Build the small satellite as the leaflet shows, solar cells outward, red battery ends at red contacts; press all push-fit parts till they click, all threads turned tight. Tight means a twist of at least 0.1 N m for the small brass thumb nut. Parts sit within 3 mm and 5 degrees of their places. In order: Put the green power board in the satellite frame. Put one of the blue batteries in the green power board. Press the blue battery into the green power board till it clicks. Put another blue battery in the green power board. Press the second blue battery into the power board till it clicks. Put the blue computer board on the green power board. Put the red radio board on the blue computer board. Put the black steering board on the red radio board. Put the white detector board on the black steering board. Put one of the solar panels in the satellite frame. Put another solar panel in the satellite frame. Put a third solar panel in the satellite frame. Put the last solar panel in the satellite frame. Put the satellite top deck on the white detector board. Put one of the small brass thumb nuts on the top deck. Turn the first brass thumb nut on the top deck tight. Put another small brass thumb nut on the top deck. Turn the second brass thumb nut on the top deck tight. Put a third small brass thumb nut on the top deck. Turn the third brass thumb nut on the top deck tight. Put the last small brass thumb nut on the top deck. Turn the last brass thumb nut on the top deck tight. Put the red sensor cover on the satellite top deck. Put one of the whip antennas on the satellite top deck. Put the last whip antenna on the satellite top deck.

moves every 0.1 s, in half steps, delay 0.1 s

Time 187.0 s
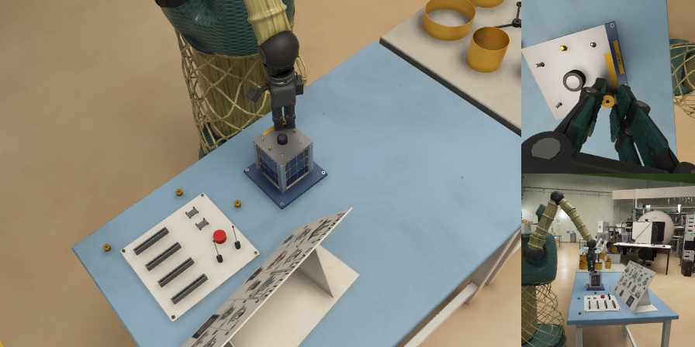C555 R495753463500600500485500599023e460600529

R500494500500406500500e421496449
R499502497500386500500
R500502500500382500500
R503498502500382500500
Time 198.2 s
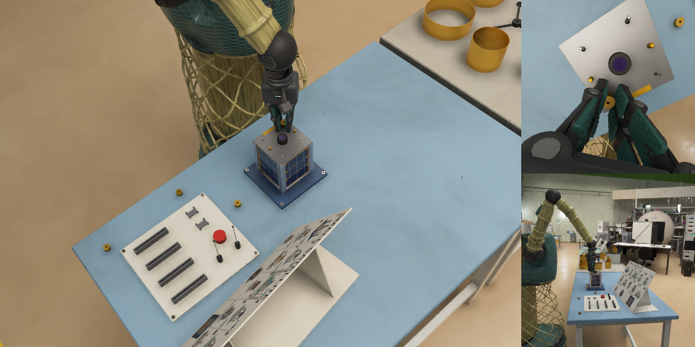C555 R495754463501600501406501533013e431604507

R499498502501618503500
R499498502501618503500e590486566
R499498502501618503500
R499498502499592502500
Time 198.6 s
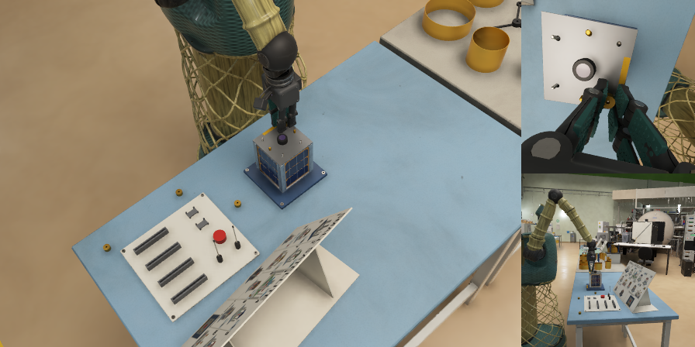C555 R495754463501600501456500590013e444601517

R499498502499546502500e539498529
hold
hold
hold
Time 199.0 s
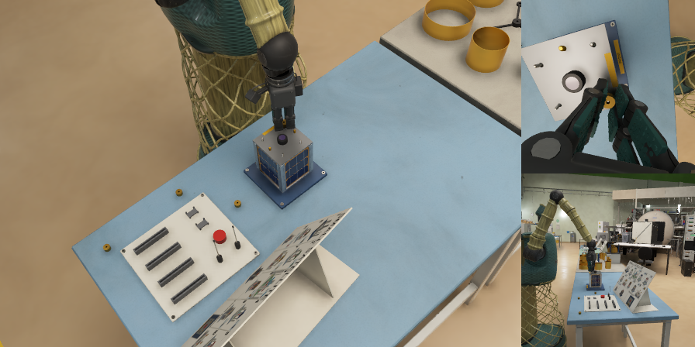C555 R495754463501600500486500599013e453600524

R500490500501498503510
R500484500501490503508
R501486503500450500500
R501496503500408500500e425502451
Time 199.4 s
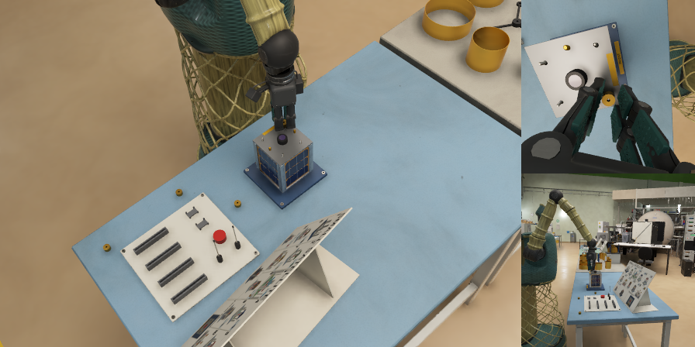C555 R495752463500600500478500598021e453600525

R498502499500386500500
R499502497500382500500
R502498501500382500500e413520433
R502498504500382500500
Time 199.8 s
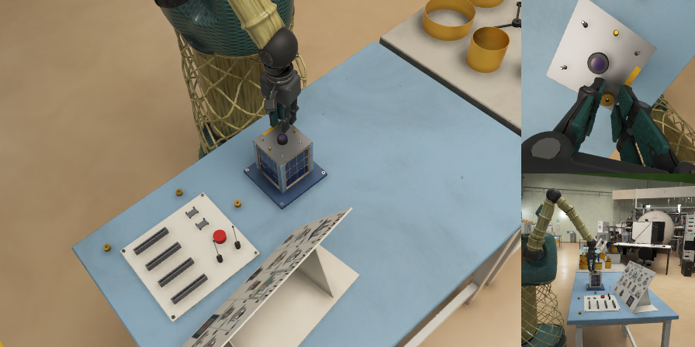C555 R495752463500600500413500549021e436601513

R500500500500384500500e412534430
R498500499500384500500
R500500500500384500500e418548429
R501500503500384500500
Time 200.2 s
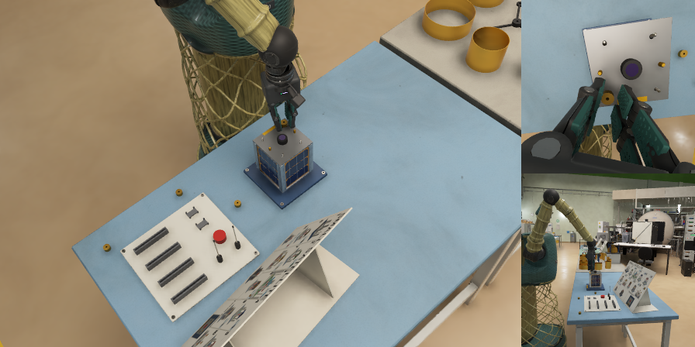C555 R495752463500600500411500454021e413611494

R502500501500382500500e427558433
R500500500500382500500
R500500500500384500500e439564441
R502500501500384500500
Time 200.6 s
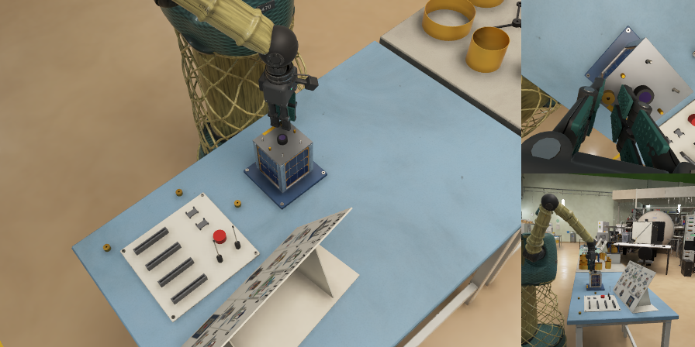C555 R495752463500600500469500405021e402620484

R502500501500384500500e453562448
R502500501500386500500
R499502502500388500500e464556461
R499502502500390500500
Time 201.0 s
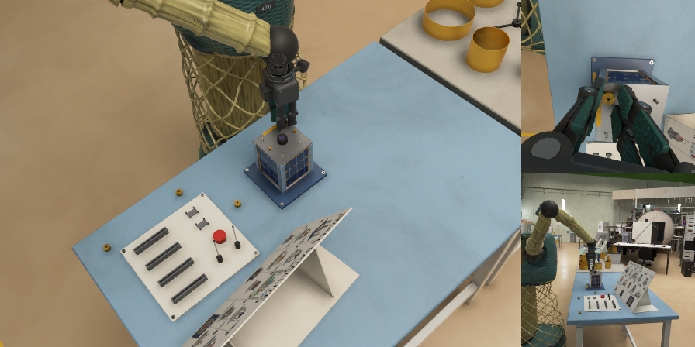C555 R495751463500600500552500415021e391633473

R502500501500390500500e471552468
R502500501500392500500
R502500501500394500500e479546474
R501500503500394500500
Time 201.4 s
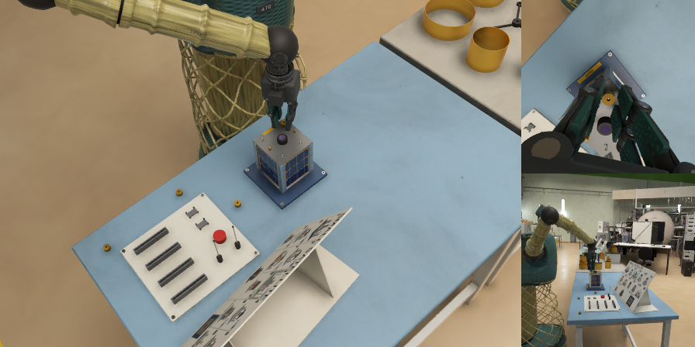C555 R495752464500600500598500480021e385644466

R500500500498392499500e483540479
R500500500500392500500
R502502501500406500500e488536482
R502510501500448500500
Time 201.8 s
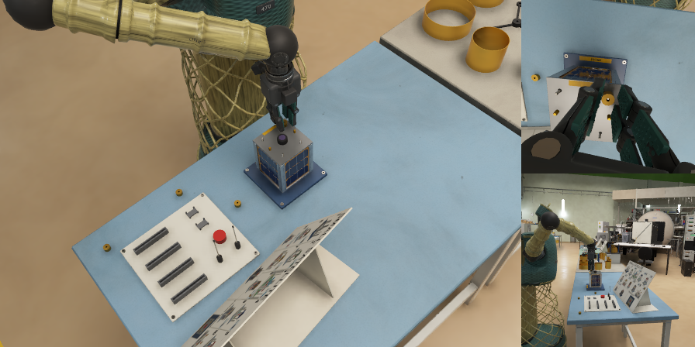C555 R495752464500600500578500562021e381655460

R499516502500484500479
R501510503
hold
hold
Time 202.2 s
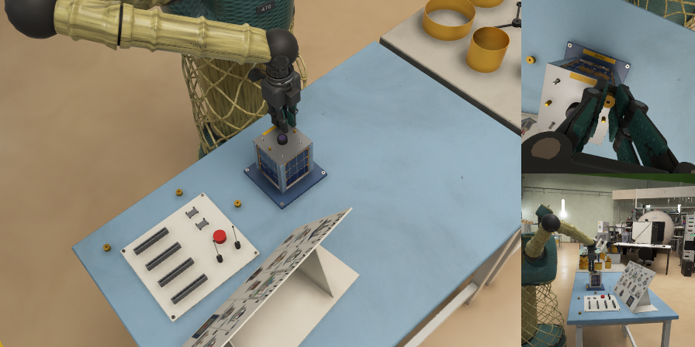C555 R495754463500600500574500568013e381656460

R501502503500514500500
R501502503500554500500
R501502503502590501500e511472512
R501502503502606501500
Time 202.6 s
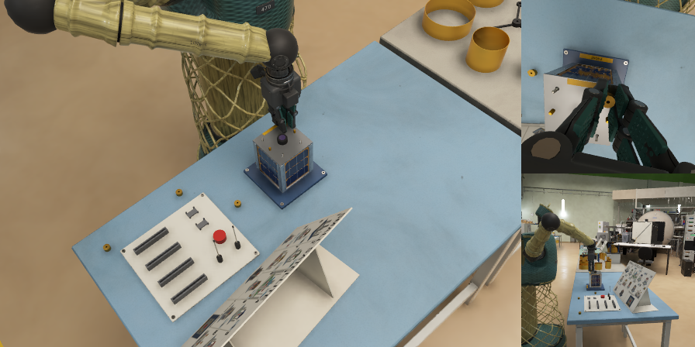C555 R495754463500600500593500538013e383652461

R501502503500608500500e514462519
R499502502500608500500
R499502502500610500500e519458522
R499502502500610500500
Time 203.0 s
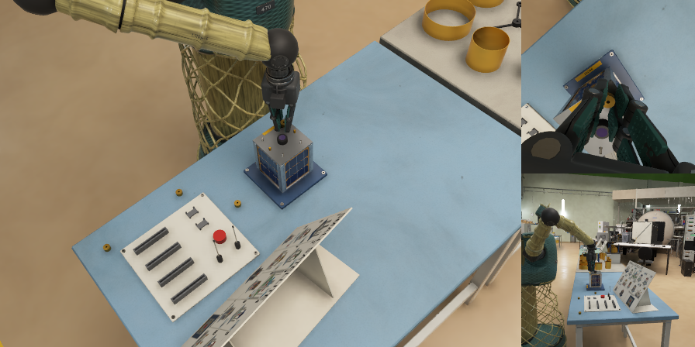C555 R495754463500600500595500469013e385646465

R499502502503612499500
R499502502502614501500e529450532
R499502502500614500500
R499500502500614500500e541444540
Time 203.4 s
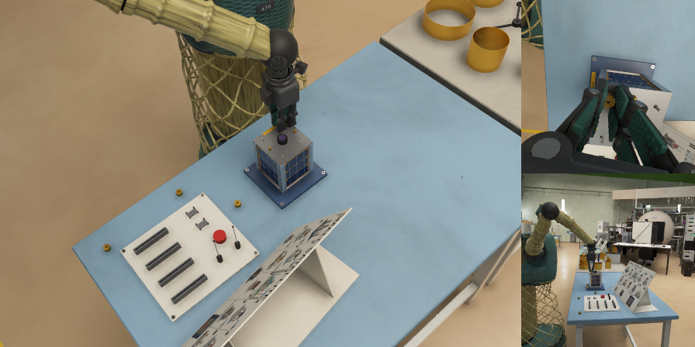C555 R495754463501600500541500409013e391636471

R499500502502618501500
R499500502502620501500e554438549
R501500503502620501500
R499500502501618503500e569440559
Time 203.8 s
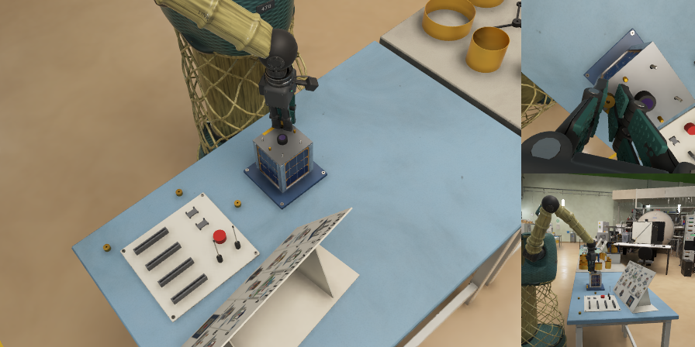C555 R495754463501600500447501415013e403620483

R499500502501620503500
R499500502501620503500e577444567
R499500502499620502500
R499500502499618502500
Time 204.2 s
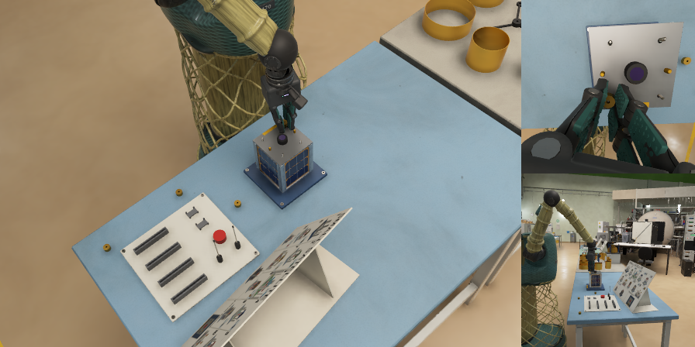C555 R495754463501600500401501487013e419609497

R499500502501618503500e588462570
R499500502501620503500
R499500502499620502500e590474566
R499500502499618502500
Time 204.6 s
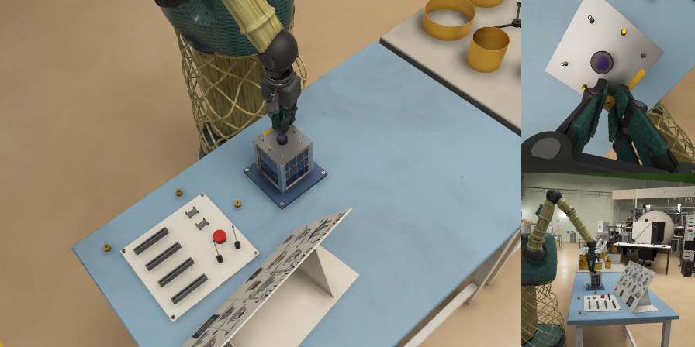C555 R495754463501600501420500560013e432603508

R499500502501618503500
R499500502501596503500
R500500500499550502500
hold
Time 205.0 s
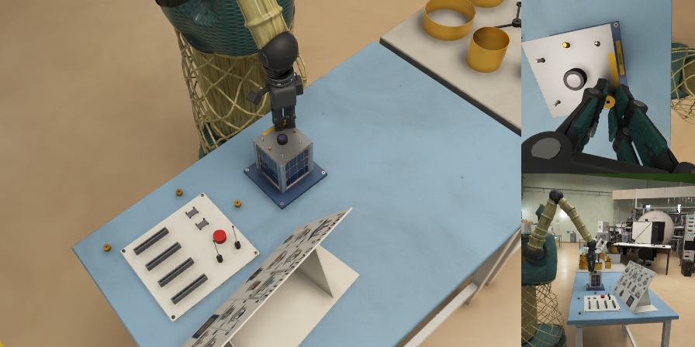C555 R495754463500600500483500599013e449600520

R499500502500502500500
hold
R499496502500500500510
R499490502500500500508
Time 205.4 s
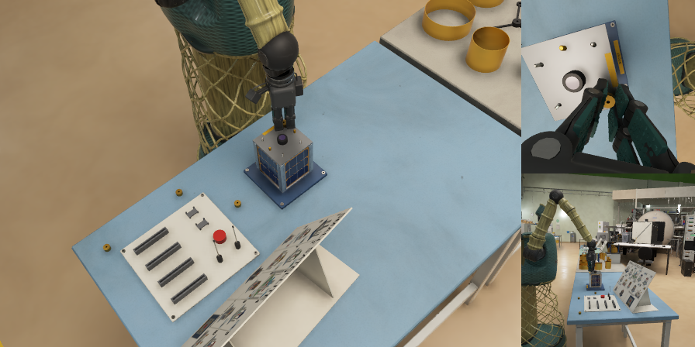C555 R495754463500600500485500599013e451600522

R500486500500478500500
R500490500500432500500e444502469
R500498500500398500500e419508445
R498502499500386500500
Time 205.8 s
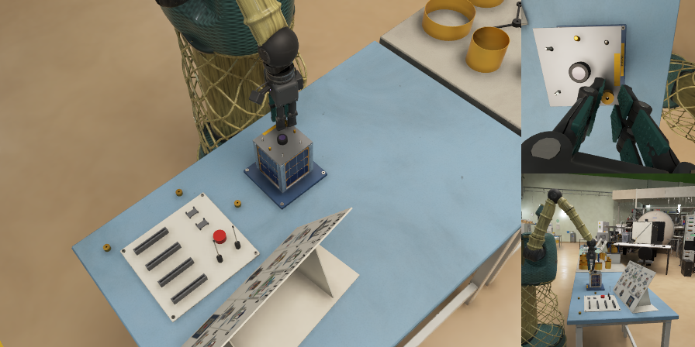C555 R495752463500600500445500583021e441600516

R500500500500386500500e416520435
R503498502500386500500
R502500501500386500500e415532430
R498500499500386500500
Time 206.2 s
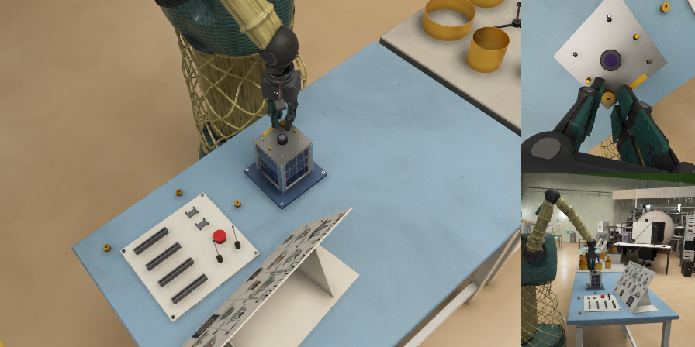C555 R495752464500600500401500512021e423606502

R498500499500386500500e418546432
R502500501500384500500
R502500501500384500500e427556433
R502500501500386500500e432560437
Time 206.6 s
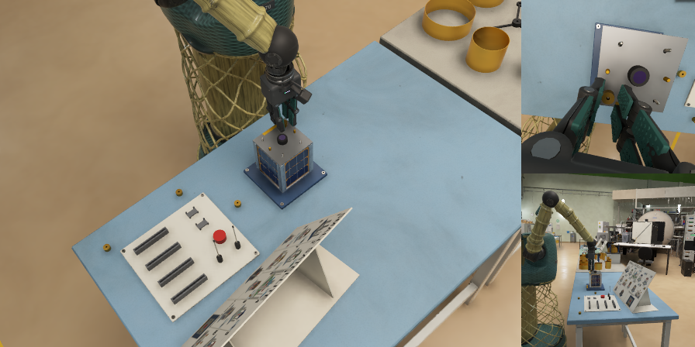C555 R495752463500600500427500432021e406616487

R500502500500386500500
R499500502500386500500e445562446
R501500503500386500500
R502502501500384500500e457560453
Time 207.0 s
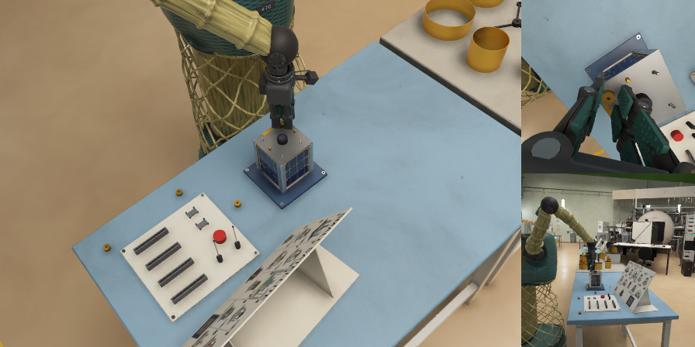C555 R495752464500600500493500400021e396626478

R502502501500386500500
R502500501500388500500e464554464
R501498503500390500500
R499500502500390500500e474550470
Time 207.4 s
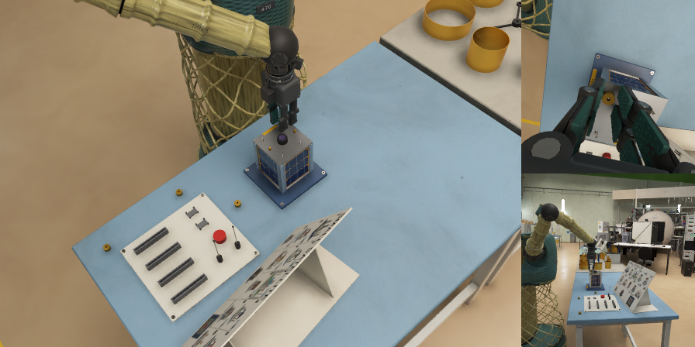C555 R495752464500600500571500429021e388639469

R500500500500390500500
R502500501500394500500e481544475
R502500501500396500500
R502502501500394500500
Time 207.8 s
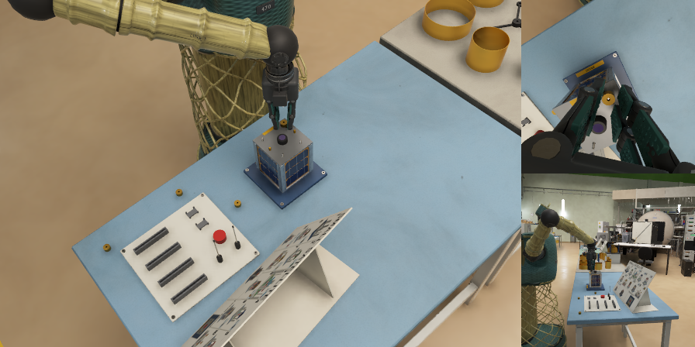C555 R495752464500600500600500503021e384648464

R502502501500398500500e486538481
R499506502500430500500
R500514500500472500479
R502512501
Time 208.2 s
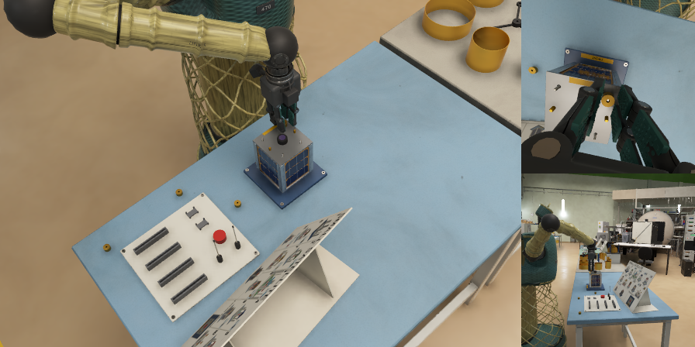C555 R495753464500600500580500559021e381656460

hold
hold
R501504503500504500500
R501504503500536500500
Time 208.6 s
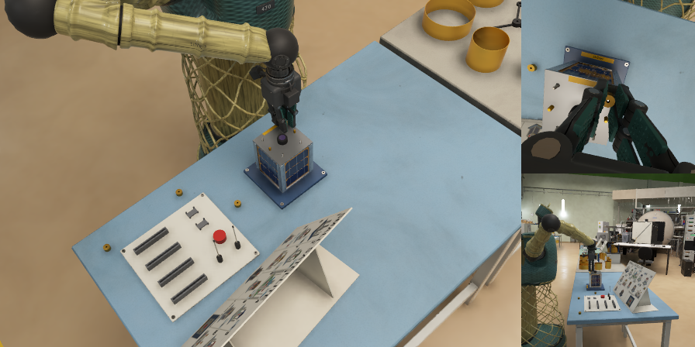C555 R495753463500600500581500559013e382656459

R501504503501576498500e508480510
R501504503503600499500
R499504502503608499500e515466517
R499504502500612500500e516462518
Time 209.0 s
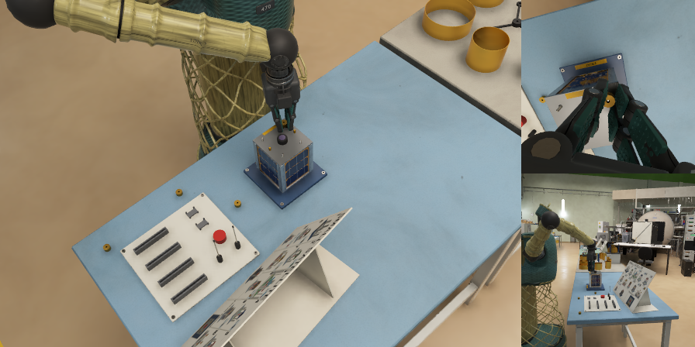C555 R495753463501600500600499508013e383652462

R501504503500612500500
R499504502502610501500e525456524
R501504503502610501500
R499504502502612501500e529452529
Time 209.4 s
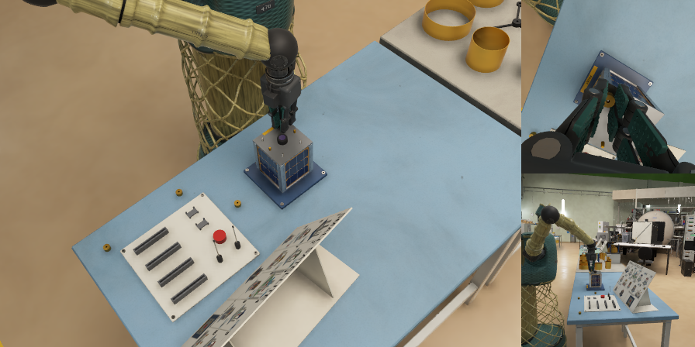C555 R495753463501600500574500433013e387643466

R499504502502614501500
R499504502502616501500e538446536
R499504502502618501500e542446541
R499504502502616501500
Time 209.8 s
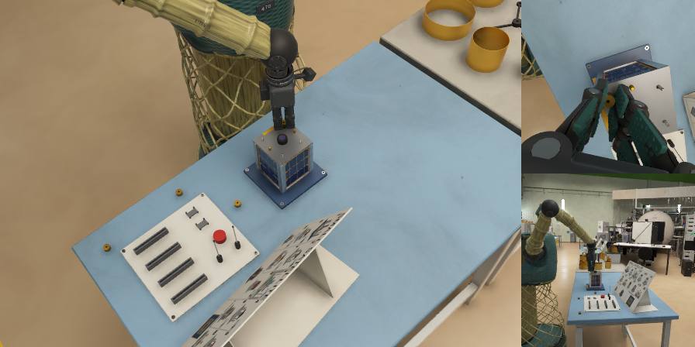C555 R495753463501600500499500400013e393632473

R499504502500616500500e555440550
R499504502501616503500
R499504502501618503500e570442557
R499504502501618503500
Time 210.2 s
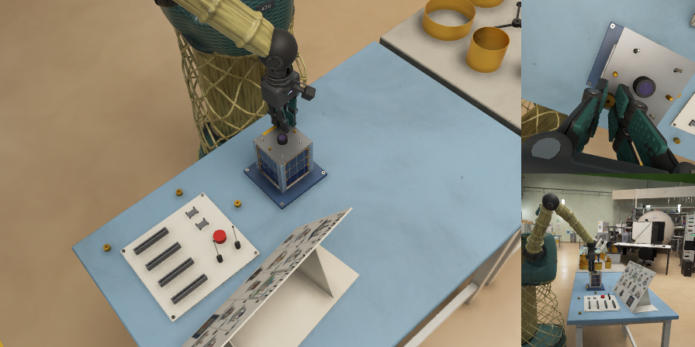C555 R495754463501600500417501444013e407617487

R499504502500616500500
R499504502500616500500e583452566
R499504502501616503500
R499504502501616503500e590464566
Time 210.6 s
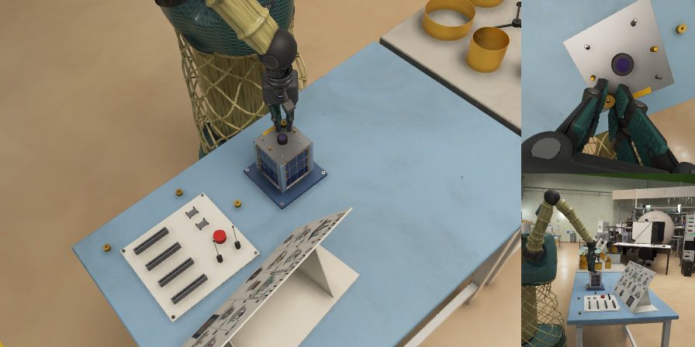C555 R495754463501600500401501515013e419608497

R499504502501618503500
R499504502499606502500
R499504502499576502500e560488543
R500504500499548502500
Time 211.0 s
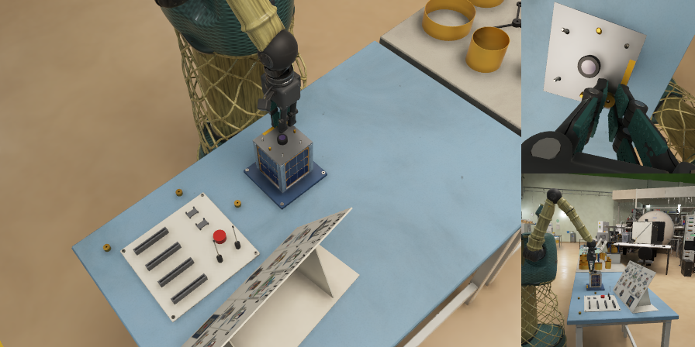C555 R495754463501600500440500580013e436602511

R500504500502532501500
R499502502500522500500
R499502502500514500500
hold
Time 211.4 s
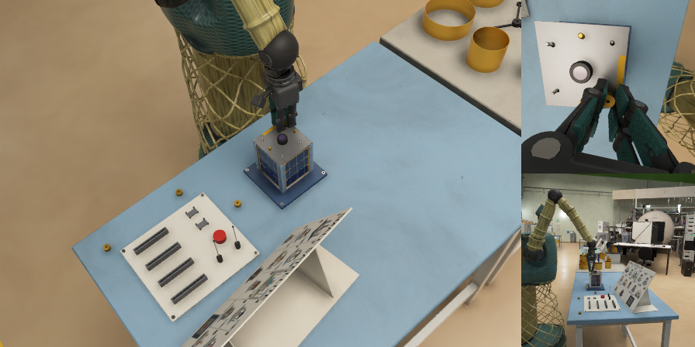C555 R495754463500600500457500590013e442601515

hold
hold
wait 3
R500502500500502500510
R500502500500502500507
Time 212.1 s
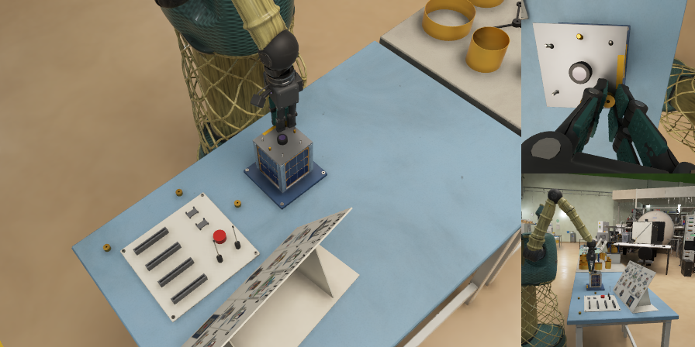C555 R495754463500600500458500591014e442601515

hold
hold
R499500502
hold
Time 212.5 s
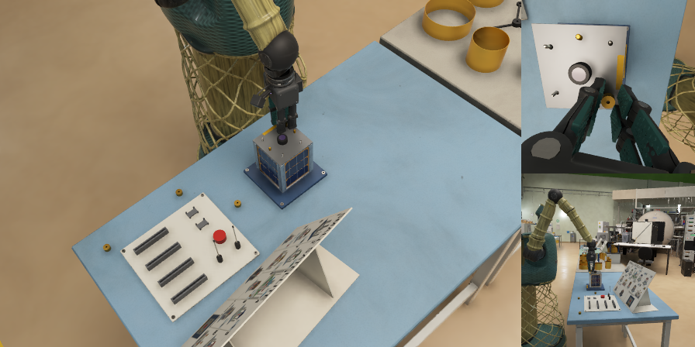C555 R495754463500600500459500591020e442601515

hold
R500476500
R498450499500496500514
R493420493500484500500
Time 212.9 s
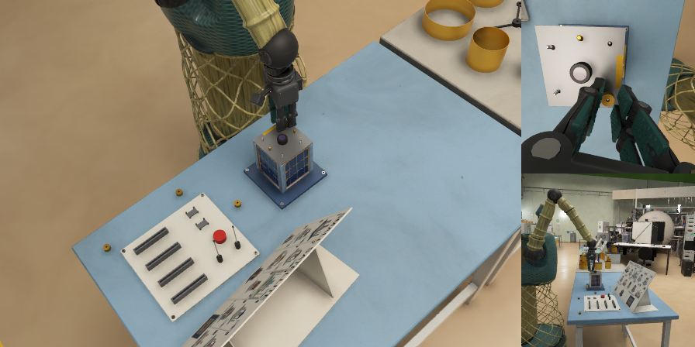C555 R495751463500600500459500591020e441600517

R484408484500468500500e414482519
R474438470500446500500e401500481
R464482461500428500500e403520443
R459512453502418501500e408534425
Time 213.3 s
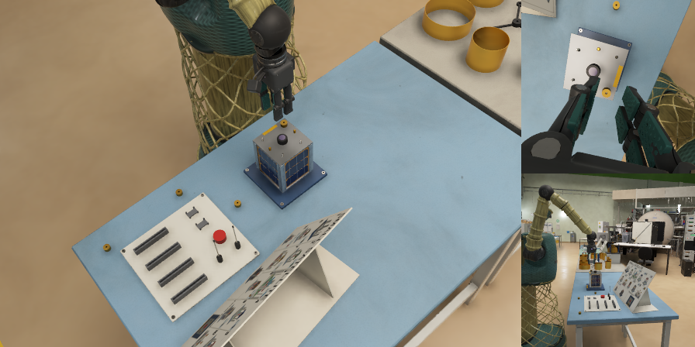C555 R490736459500600500433500574034e425597519

R461522454500416500500e413542421
R462526457499418502500e417548426
R461526459499418502500e419552430
R462526457500418500500e419556435
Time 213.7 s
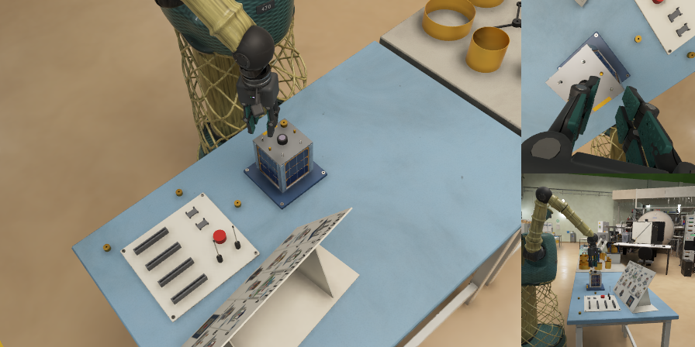C555 R481741448500600500401500513034e401609499

R462526457498418499500e421558439
R462526457497418501500e422562444
R461526459499418502500
R461528459499416502500
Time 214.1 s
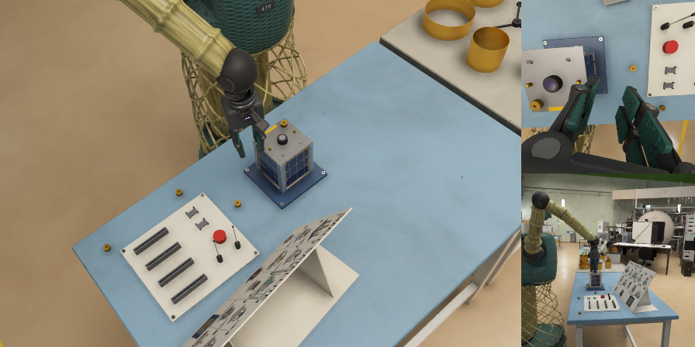C555 R473746440500600500408500460034e388619489

R462536457498418499500e436568456
R464560461498422499500e447576450
R466588465499430502500e467576446
R476604474499450502500e492564448
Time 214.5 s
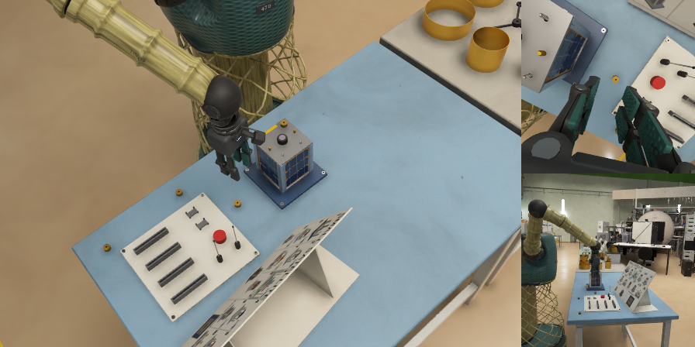C555 R465757431501600500447501415034e374635479

R489602485498472499500e512548455
R498580496498488499500e518530466
R501554503e517520478
R501526503
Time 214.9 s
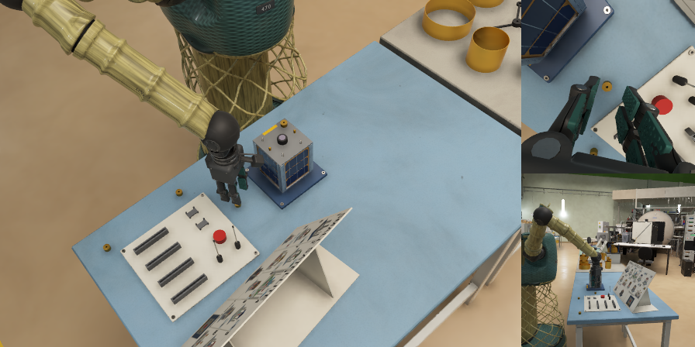C555 R462778428501600500465501406034e375647468

hold
hold
hold
hold
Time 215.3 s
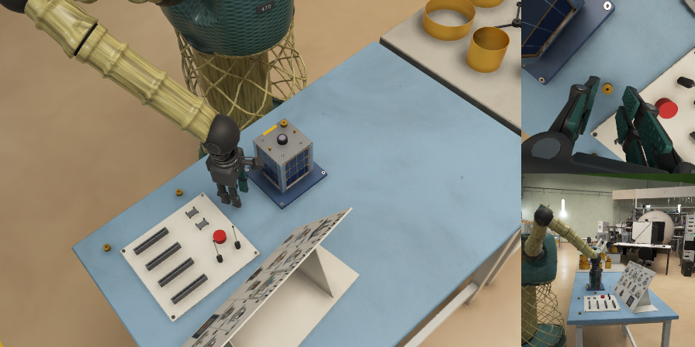C555 R462779428501600500465500406034e376647468

hold
R502520501
R502540504499498502500
R503550502
R502542501500500500500e515520481
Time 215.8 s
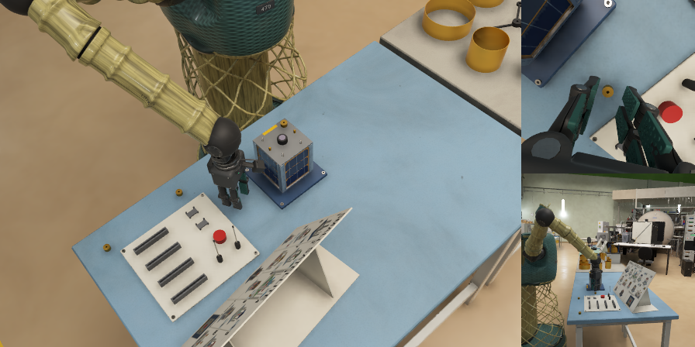C555 R463783428500600500465500406034e378648466

R500524500
R499508502
hold
R501498503500500500466
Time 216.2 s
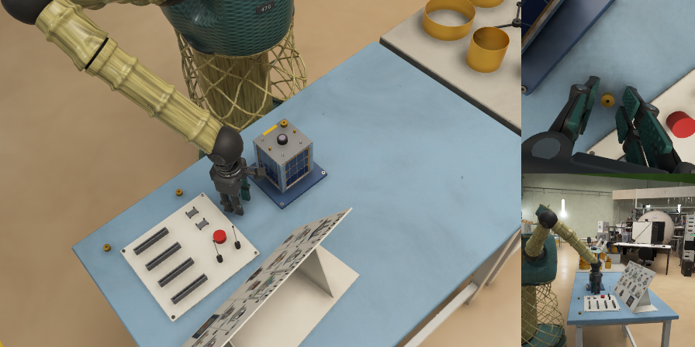C555 R463789428501600500465500406034e380651463

R502498501
hold
hold
hold
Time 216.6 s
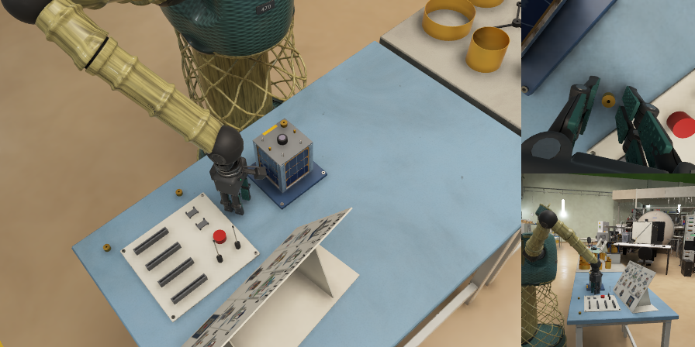C555 R463789428501600500465500406034e380650463

hold
hold
hold
hold
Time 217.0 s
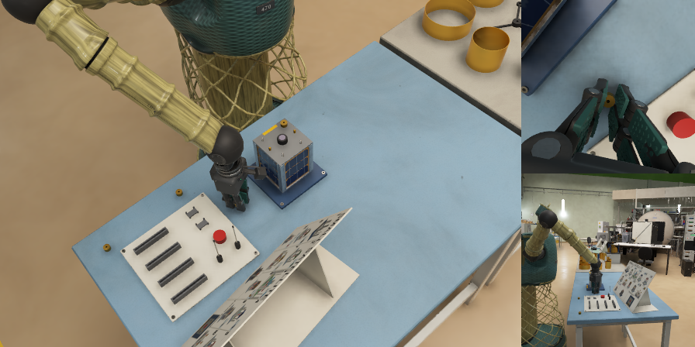C555 R463789428501600500465500406013e380651463

hold
R500478500
R500454500
R502424504500496500500e471476529
R507404505500490500500e465474534
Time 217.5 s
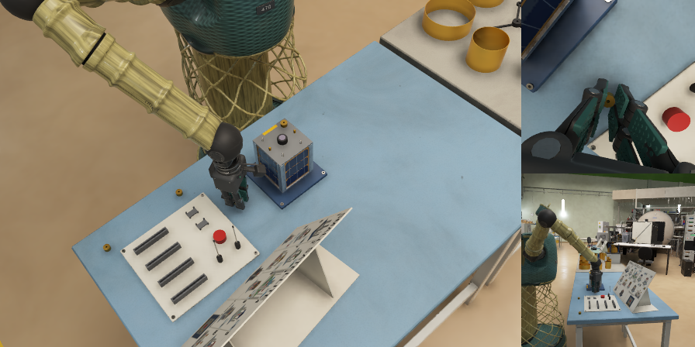C555 R463784428501600500465500406013e379648466

R512388503502476501500e465474537
R520384506501460503500e467480533
R528400512499442502500
R534424514500428500500
